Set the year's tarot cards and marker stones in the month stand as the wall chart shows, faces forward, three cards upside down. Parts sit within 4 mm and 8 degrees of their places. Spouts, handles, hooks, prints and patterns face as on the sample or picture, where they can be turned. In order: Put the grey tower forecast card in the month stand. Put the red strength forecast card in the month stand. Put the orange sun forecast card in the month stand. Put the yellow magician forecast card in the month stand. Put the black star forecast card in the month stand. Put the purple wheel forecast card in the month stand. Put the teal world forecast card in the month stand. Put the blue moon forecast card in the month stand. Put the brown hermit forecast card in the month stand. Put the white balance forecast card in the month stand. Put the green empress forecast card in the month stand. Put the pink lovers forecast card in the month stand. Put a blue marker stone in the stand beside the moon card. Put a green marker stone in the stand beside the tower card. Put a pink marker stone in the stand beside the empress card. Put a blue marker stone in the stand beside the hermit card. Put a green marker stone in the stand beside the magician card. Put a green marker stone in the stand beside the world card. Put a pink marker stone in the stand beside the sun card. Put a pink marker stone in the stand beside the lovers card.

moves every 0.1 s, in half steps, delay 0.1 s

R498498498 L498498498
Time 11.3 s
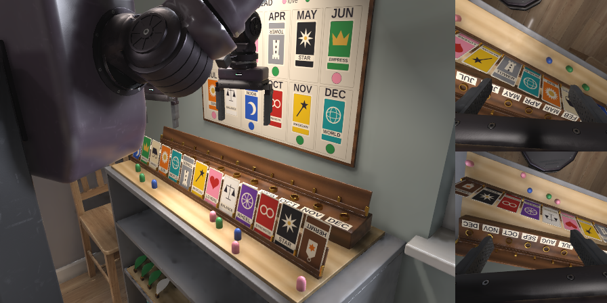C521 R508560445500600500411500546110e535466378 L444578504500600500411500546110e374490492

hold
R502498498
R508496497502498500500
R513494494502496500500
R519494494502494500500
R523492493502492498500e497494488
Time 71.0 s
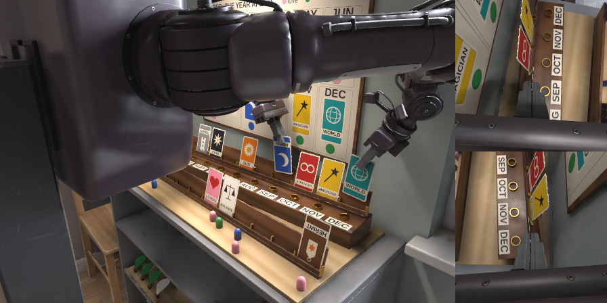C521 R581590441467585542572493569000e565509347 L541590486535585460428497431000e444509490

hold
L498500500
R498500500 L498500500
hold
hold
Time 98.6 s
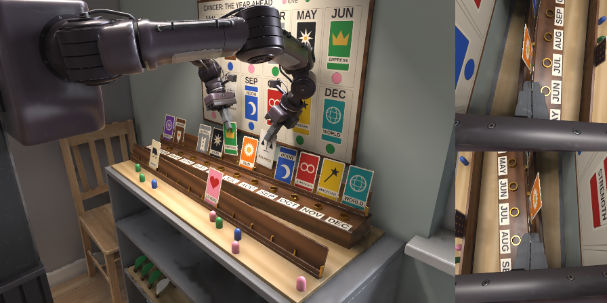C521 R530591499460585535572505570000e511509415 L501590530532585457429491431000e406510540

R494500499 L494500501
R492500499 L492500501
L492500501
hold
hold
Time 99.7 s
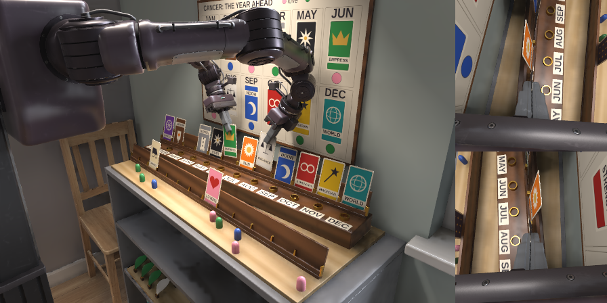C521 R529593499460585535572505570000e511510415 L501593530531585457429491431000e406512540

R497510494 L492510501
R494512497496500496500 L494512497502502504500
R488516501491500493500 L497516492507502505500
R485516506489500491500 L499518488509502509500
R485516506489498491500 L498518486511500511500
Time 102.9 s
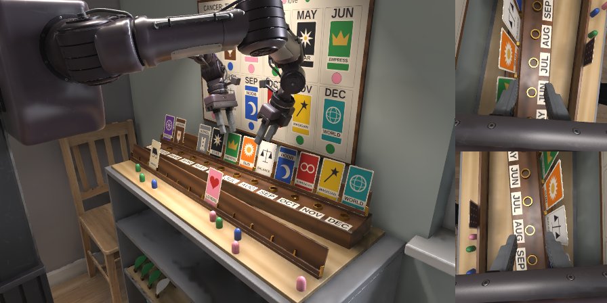C521 R524590489465590525572508569040e512505409 L499591518521590462427488432037e410507537

R477512400494500505500 L481518420495504507500
R475512404494500505500 L479518422495504507500
R473510406494500505500 L477516424494504505500
R473510402494500505500 L477516424494504505500
R475510404496500504500 L477516422495504507500
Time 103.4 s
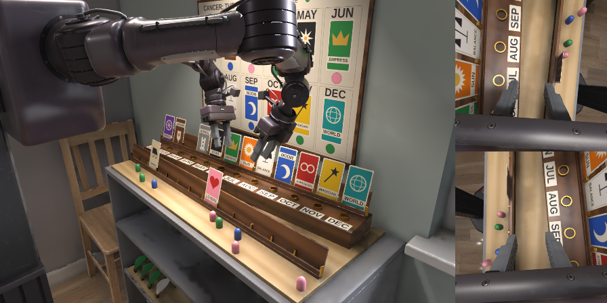C521 R519593462461590522571514569040e511506386 L494596496514589457426480436037e411511536

R478508410496498504500 L479518422495504507500
R486504445 L478530430494504505500
R494502483 L478542444
L480550468496502502500
R496498504 L482550486
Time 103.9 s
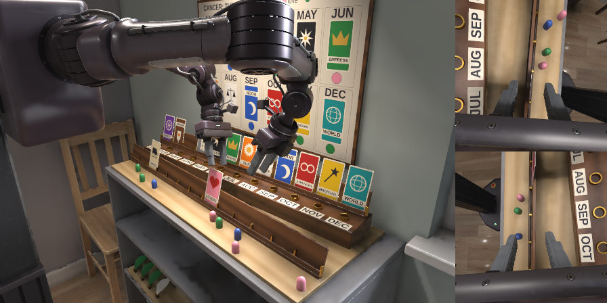C521 R516595447459589520571517569040e507508372 L489605477509588453425474439037e414517533

L487538493
L491524493
L493510495
R496498498
hold
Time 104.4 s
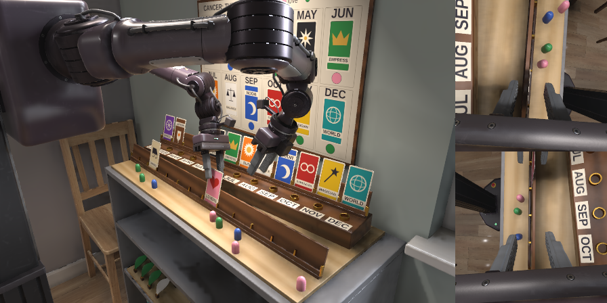C521 R516595447459589520570517569040e508508372 L488612476508587452425473440037e415522531

L496498502
hold
hold
L498498500
R498498500
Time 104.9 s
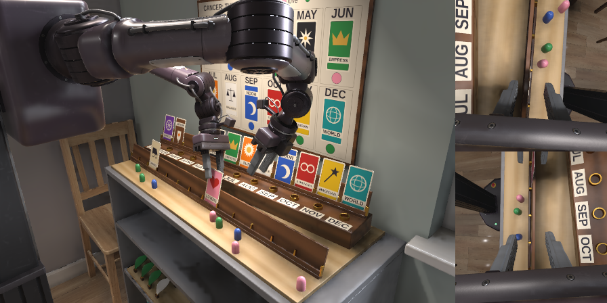C521 R516595447459589519570517569040e508508372 L488612476508587452425473440037e415522531

hold
L496498500
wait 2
L498498502500500498463
hold
L498500502
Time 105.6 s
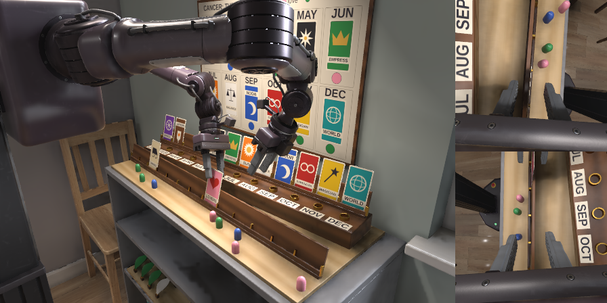C521 R516595447459589519570517569040e508508372 L488612476508587452425474440037e415522531

hold
hold
hold
hold
hold
L498484502
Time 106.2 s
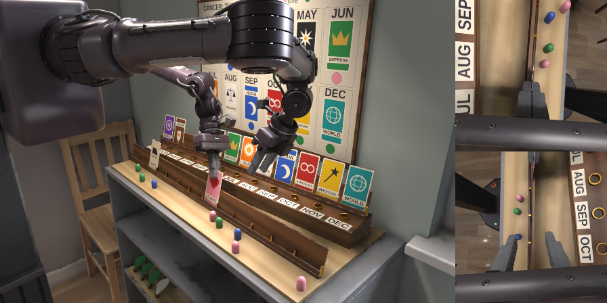C521 R516595447459589519570517569040e508508372 L488613477508587452425474440000e415522531

L502468504
L507444509
L508426513
L512412515
L514410517
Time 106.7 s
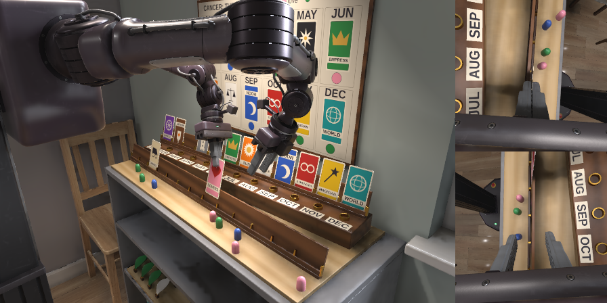C521 R516595447459589519570517569040e508508372 L490601479509587452425474439000e414516533

L523410528
L527418539
L509442561502498498500
L483470582502496496500
L462492595499496494500
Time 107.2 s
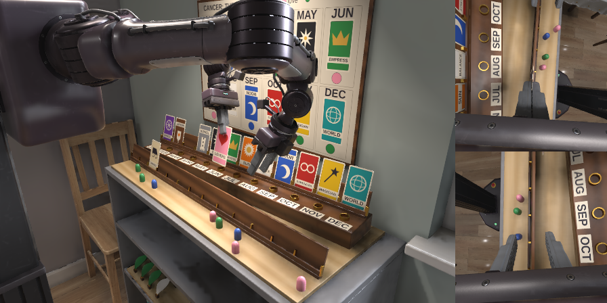C521 R516595447459589520570517569040e508508372 L496580488509588453425475439000e414504532

L450504596501498494500
L446510593501498494500
L448510590501496494500
L449512588501496494500
L447512588501496494500
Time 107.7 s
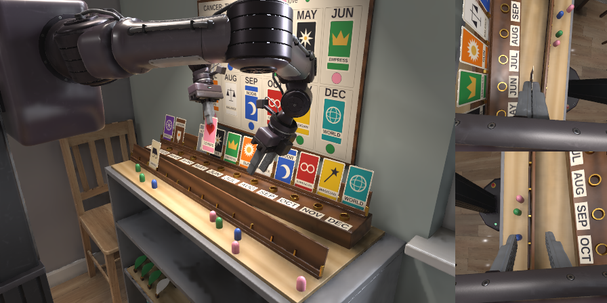C521 R516595448459589519570517569040e508508372 L484581514516587454426480436000e397503545

L448510592501496492500
L448510592501496492500
L448510592501498494500
L448510592501498494500
L450508590501496494500
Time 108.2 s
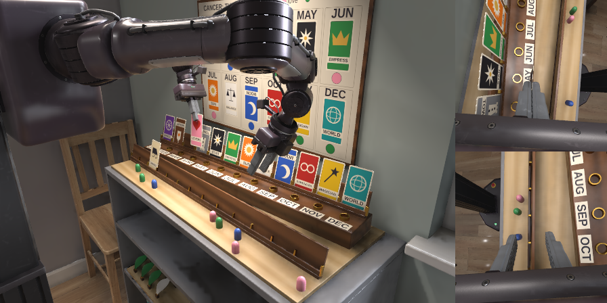C521 R516595447459589519570517569040e508508372 L470584539523586455427486434000e381503552

R498498498 L450510590501496494500
L452512590499496494500
L459512587499496494500
L482514570502498496500
L506516550
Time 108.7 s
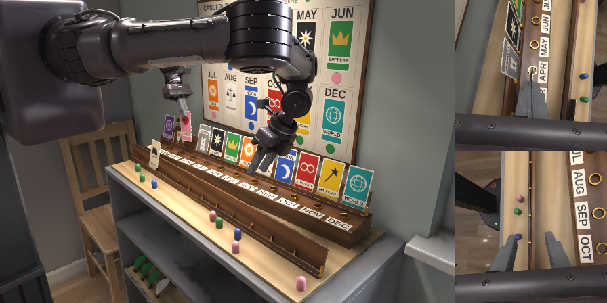C521 R516595447459589519570517569040e508508372 L458587564530585456428490431000e373504554

L515514528
L513508513
L504502502500500498500
hold
L494498499
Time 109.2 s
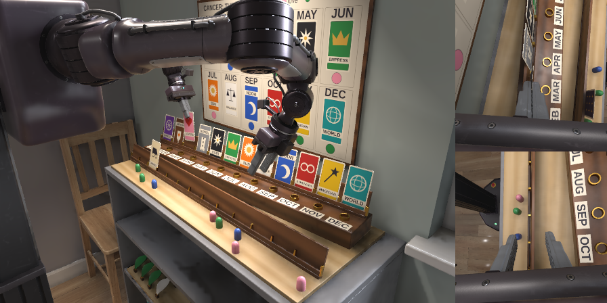C521 R516595447459589519570517569040e508508372 L461590573531584457428491431000e381506553

hold
L498500498
L498506498
L496512500
L496512498
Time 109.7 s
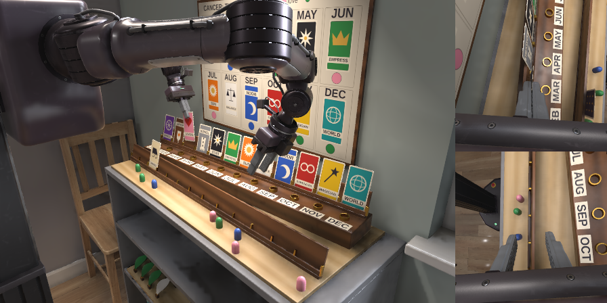C521 R516595447459589519570517569040e508508372 L460591573532584457428491431000e381507553

L496510496
L492510499
L492512499
L494514497504500504500
L497516492509500507500
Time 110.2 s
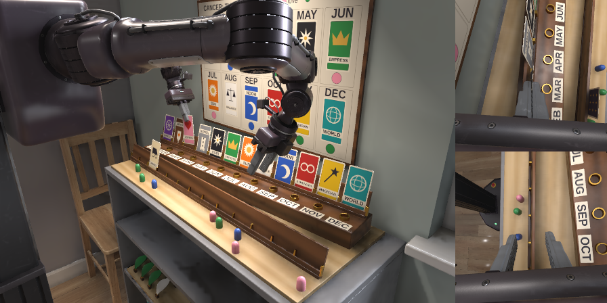C521 R516595447459589519570517569040e508508372 L460594573532584456428491431000e381508553

L501518488511500509500
L500518486511502511500
L501514488509502509500
L499510492
L497506494
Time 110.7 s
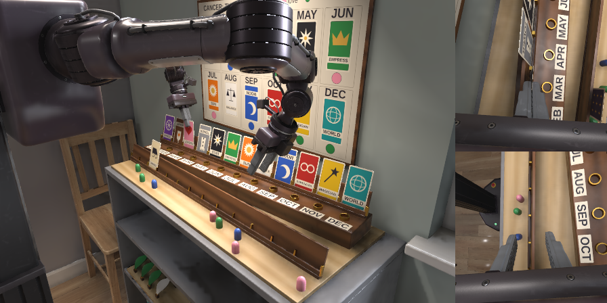C521 R516595447459589519570517569040e508508372 L460599570524590464428491431000e384508552

hold
L496498498500500500500
hold
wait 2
L496500496
hold
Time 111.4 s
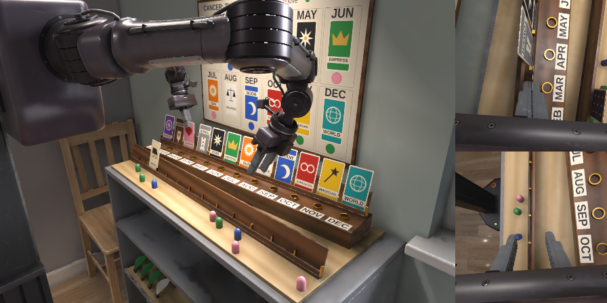C521 R516595447459589519570517569040e508508372 L460600570524590464428491431000e384508552

L496498496
hold
L498498496
hold
R498498498500502500497 L496500496500500500538
hold
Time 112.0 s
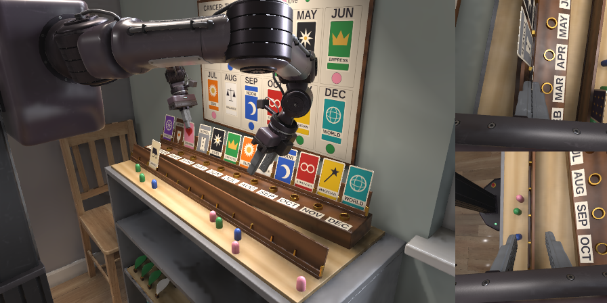C521 R516595447459589519570517569040e508508372 L461600570524590464428492431000e384508552

hold
L496498498
hold
hold
L496494498
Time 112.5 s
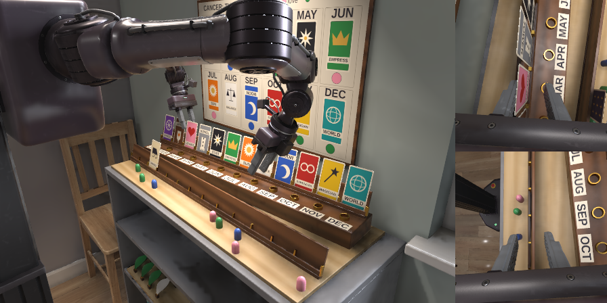C521 R516595447459589520571517568037e507508372 L460600569524590464428491431038e384508552

L496484498
L496466498
L496448496
R494504497496506498500 L480456482500492502500
R487516491489520495500 L455486459505480506500
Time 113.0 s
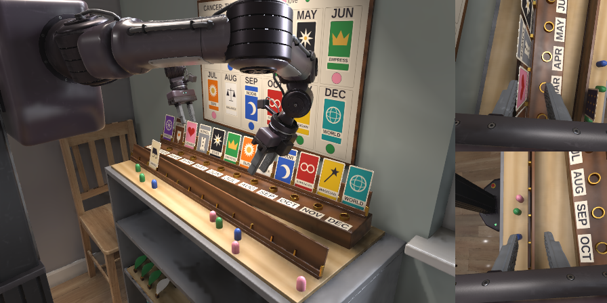C521 R516595447459589520571517568037e508508372 L460593569524590464428492431038e382505552

R480528486485536492500e492504485 L437512443507470505500
R476534483483546490500 L431522437506466503500
R476536481483550488500 L432528435506466503500
R480540480483552488500 L434532435506466503500
R482540482485554488500 L436530435504466504500
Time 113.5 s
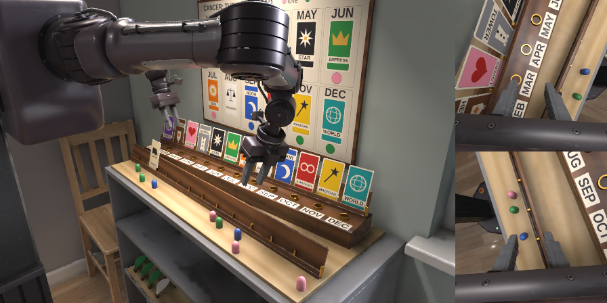C521 R511603444473594518591519538037e505510365 L445596555528593477450493414038e356507556

R482540482489554487500 L434532435504466502500
R480538480491554487500 L435530437506466499500
R478538480493554489500 L432530435504466500500
R478538480495556489500 L437530439504468500500
R477542478496558486500 L444530446504472498500
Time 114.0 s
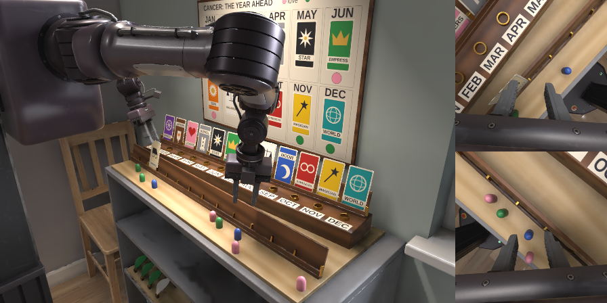C521 R507614439493598517599509487037e502514360 L428604537532594491481498402038e336513552

R480546482499550488500 L459538458502478498500
R487548487501536490500 L473556475502486500500
R493538493499522494500 L487566487502494500500
R498518498 L496566496e521516510
L498554498
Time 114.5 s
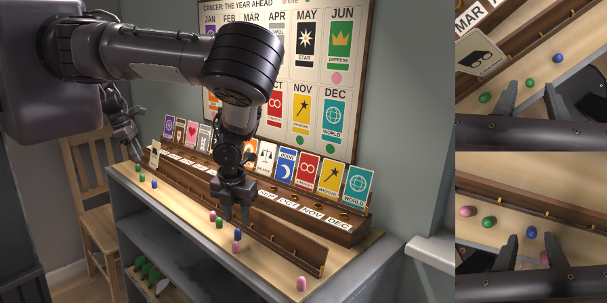C521 R502626434509599515586500449037e502517361 L419617528534594500498500400038e331518550

R498498498 L498536498
L496518496
L496506498
R498500498
hold
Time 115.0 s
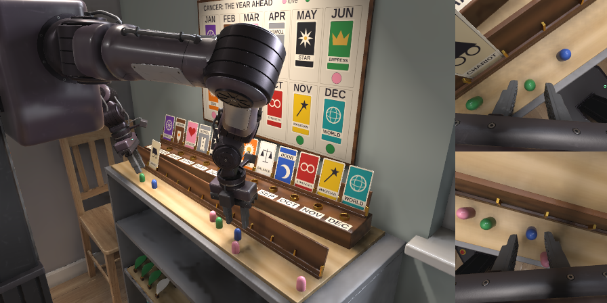C521 R502627435509599515586500449037e502518361 L418626528534594500498500400038e334520551

hold
hold
hold
R500498498 L500498498
hold
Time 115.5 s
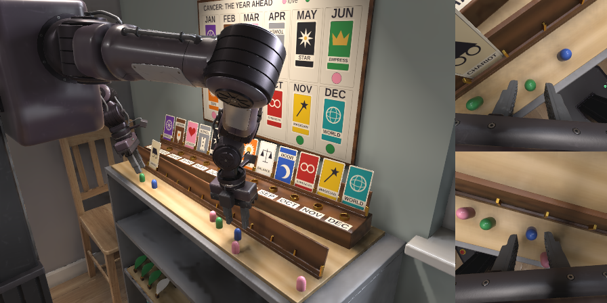C521 R502627435509599514586500449037e502518361 L418627528534594500498500400038e334520551

L500500500
R498500498
hold
R498500498
R498506498 L498506498
R498514498 L498514500
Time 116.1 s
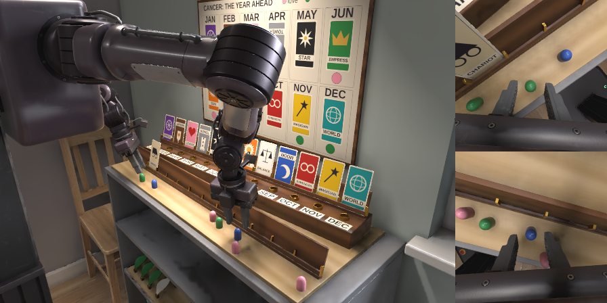C521 R503627434509599515586500449037e502518361 L419627528534594500498500400038e335521551

R498524498 L498524500
R498530500502500500500 L498530500
R498526498 L498526500
R498516498 L498516498
R498506498 L498506498
